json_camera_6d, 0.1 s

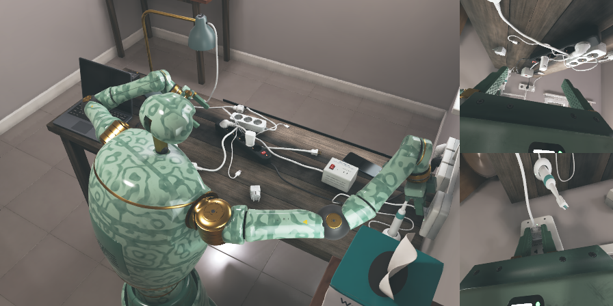R 557 160 1203, 32 79 52, 50 -61 61, 20. L -114 -150 1628, 74 61 29, 29 -67 68, 110. Base. Camera 2029, -2 -72 -70
{"right": {"position": [0.557, 0.160, 1.203], "rotation": [-0.804, -0.069, 0.590, 0.502, -0.610, 0.613], "gripper": 0.020}, "left": {"position": [-0.114, -0.150, 1.628], "rotation": [-0.606, 0.426, 0.672, 0.286, -0.672, 0.683], "gripper": 0.110}, "base": [0.000, 0.000, 0.000]}

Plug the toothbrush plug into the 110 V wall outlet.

{"right": {"position": [0.563, 0.163, 1.200], "rotation": [-0.797, -0.048, 0.602, 0.500, -0.612, 0.613], "gripper": 0.000}, "left": {"position": [-0.111, -0.149, 1.627], "rotation": [-0.608, 0.424, 0.671, 0.286, -0.672, 0.683], "gripper": 0.110}, "base": [0.000, 0.000, 0.000]}
